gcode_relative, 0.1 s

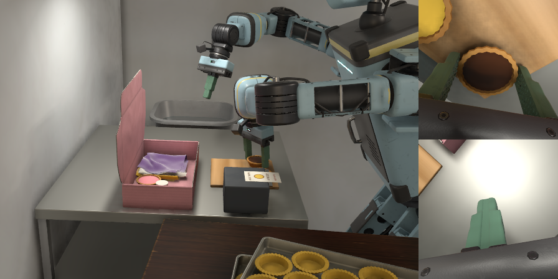R 546 -186 174, 25 34 -91, 82 -57 1, 0. L 387 11 30, -11 -8 -99, 60 -80 -1, 64. Base. Camera 509 1333 580, 2 -94 -35, -100 -3 3

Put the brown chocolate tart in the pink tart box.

T2 G91 G1 X0.0 Y0.2 Z2.0 A0.0 B0.0 C0.0 S63.3
